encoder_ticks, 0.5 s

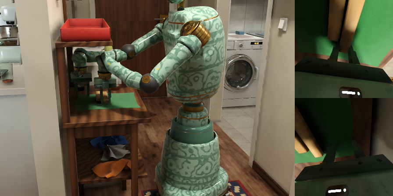R joints 68 -13 -17 38 148 118 71, 625 -59 804, 0 1 -100, 100 0 0, 50. L joints 55 13 -50 89 95 -138 14, 506 83 805, 1 0 -100, -100 0 -1, 27. Torso joints 270. Base. Camera 572 1622 1324, -17 -93 -31, -98 18 0
2818,1895,1858,2479,3731,3387,2857,50,2673,2197,1476,3062,3127,478,2209,27,270,0,0,2048

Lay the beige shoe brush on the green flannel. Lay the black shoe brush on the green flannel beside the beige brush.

2818,1895,1858,2479,3731,3387,2857,50,2672,2188,1483,3036,3102,496,2182,17,270,0,0,2048
